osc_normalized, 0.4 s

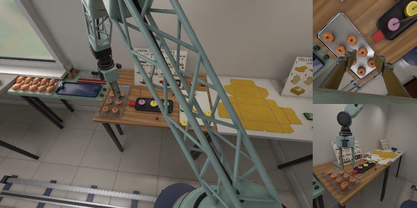R 651 563 111, -1 -2 -100, -74 -67 2, 65. Camera 56 219 786, 62 7 -78, 11 -99 0

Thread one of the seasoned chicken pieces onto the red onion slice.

[0.005, 0.052, -0.109, 0.000, 0.000, 0.000, 0.26]
